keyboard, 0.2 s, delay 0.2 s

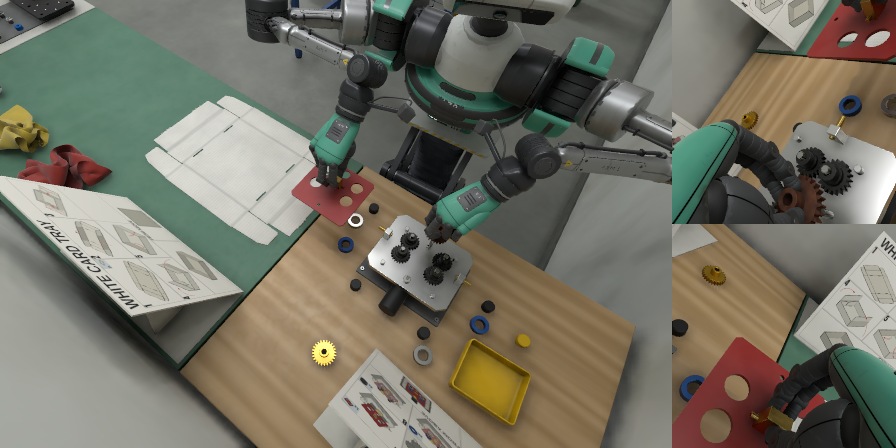R 18 598 451, 0 100 0, -60 0 -80, 9, tips 15 37 124, 24 61 125, 6 61 125, -10 43 56, -22 42 51. L 231 608 334, 0 100 0, 92 0 40, 11, tips 15 -32 124, 23 -58 125, 6 -58 125, -10 -42 56, -22 -41 51. Base. Camera 766, 2 87 49, 100 -3 0

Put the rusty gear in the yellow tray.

R> x9 L> x11 B 0 -6 -0.7
